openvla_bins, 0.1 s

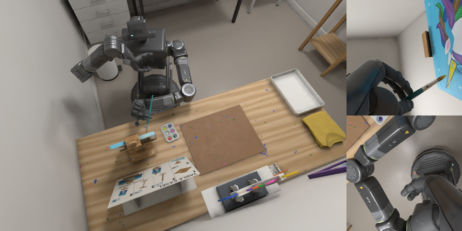R -128 -287 1010, 82 -29 49, -22 64 74, 72, tips 15 3 124, 24 90 126, 6 90 125, -10 41 66, -21 40 59. L -122 7 907, 74 25 -62, 64 1 77, 4, tips 15 -37 125, 23 -56 125, 6 -56 125, -10 -43 56, -22 -42 51. Base. Camera 1145, -1 -43 -90

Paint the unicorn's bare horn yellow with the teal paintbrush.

128 128 128 128 128 128 193 128 128 128 128 128 128 128 128 128 128 128 128 128 128 128 124 130 130 128 128 128 0 128 128 128 128 128 128 128 128 128 128 128 128 128 128 128 128 128 128
